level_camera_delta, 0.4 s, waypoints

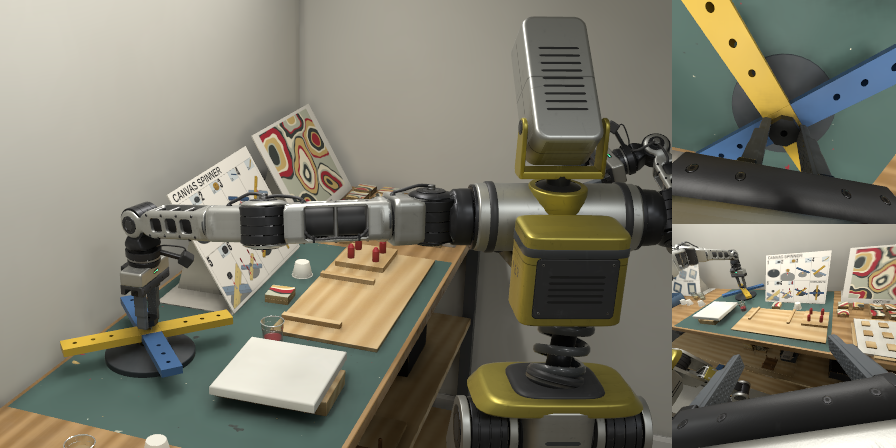R 530 602 1896, -94 34 -2, -6 -11 99, 110. L -364 794 1563, 0 100 0, -30 0 -95, 34. Base. Camera 877, 0 35 94, 100 -1 0

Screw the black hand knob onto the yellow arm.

L500500500500500500513 B500500500
